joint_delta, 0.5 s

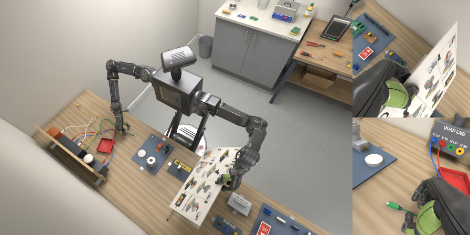R joints 34 82 -72 118 71 -18 29, 355 -257 33, -13 41 -90, 97 26 -2, 13, tips 17 27 107, 17 67 108, 6 43 74, -10 40 66, -21 39 60. L joints 4 94 27 87 -81 93 -105, 414 504 403, 22 -66 -72, -49 -71 50, 0, tips 22 -46 121, 23 -59 124, 6 -52 122, -10 -43 56, -22 -42 51. Torso joints 446. Base. Camera 687 511 1364, -41 -33 -85, -56 82 -5

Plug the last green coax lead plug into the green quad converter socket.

R447431504487267498696501t500500499i500500500m500500500r500500500l500501500 L500501500498503500500500t497459467i496526486m498518488r500499500l501501501 B500500500
